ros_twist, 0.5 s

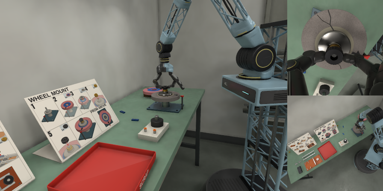R 501 -256 146, -1 0 -100, -99 11 1, 36, tips 0 -33 161, 30 115 165, 0 26 159, -30 115 165. Camera 636 943 439, 2 -96 -27, -100 0 -6

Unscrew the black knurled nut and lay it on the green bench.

twist: {linear: {x: 0.001, y: -0.004, z: 0.001}, angular: {x: 0.02, y: -0.01, z: 1.83}}
gripper: {position: 0.021}
thumb: {thumb_x: 0.000, thumb_y: 0.005, thumb_z: -0.005}
index: {index_x: 0.000, index_y: -0.024, index_z: 0.014}
middle: {middle_x: 0.000, middle_y: 0.000, middle_z: 0.002}
ring: {ring_x: 0.000, ring_y: -0.024, ring_z: 0.014}
